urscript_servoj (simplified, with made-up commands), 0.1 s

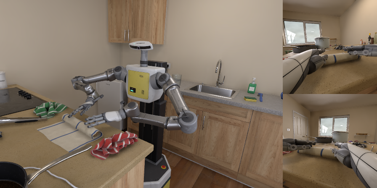R joints 51 59 -56 129 -164 50 -77, 576 -53 918, 31 62 -72, 92 0 40, 40, tips 30 105 101, 29 155 105, 5 166 110, -19 157 105. L joints 40 56 -66 130 -8 -49 112, 576 59 918, 31 -62 -73, -92 1 -40, 40, tips 30 -104 101, 29 -155 105, 5 -165 110, -19 -157 105. Torso joints 653. Base. Camera 1168 821 1400, -77 -57 -28, -61 79 4
right: servoj([0.8947, 1.0370, -0.9753, 2.2478, -2.8603, 0.8646, -1.3526])
right: rq_move(158)
right: set_thumb([0.030, 0.105, 0.101])
right: set_index([0.029, 0.155, 0.105])
right: set_middle([0.005, 0.166, 0.110])
right: set_ring([-0.019, 0.157, 0.105])
left: servoj([0.6984, 0.9711, -1.1503, 2.2712, -0.1430, -0.8578, 1.9483])
left: rq_move(157)
left: set_thumb([0.030, -0.104, 0.101])
left: set_index([0.029, -0.155, 0.105])
left: set_middle([0.005, -0.165, 0.110])
left: set_ring([-0.019, -0.157, 0.105])
set_torso([0.653])
set_base([0.000, 0.000, 0.0000])

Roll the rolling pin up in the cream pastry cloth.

right: servoj([0.8971, 1.0364, -0.9780, 2.2420, -2.8496, 0.8584, -1.3514])
right: set_thumb([0.030, 0.104, 0.102])
right: set_index([0.029, 0.154, 0.105])
right: set_ring([-0.020, 0.153, 0.109])
left: servoj([0.6993, 0.9708, -1.1507, 2.2692, -0.1274, -0.8551, 1.9541])
left: rq_move(156)
left: set_middle([0.005, -0.166, 0.110])
left: set_ring([-0.023, -0.152, 0.111])
set_base([0.000, 0.000, -0.0001])
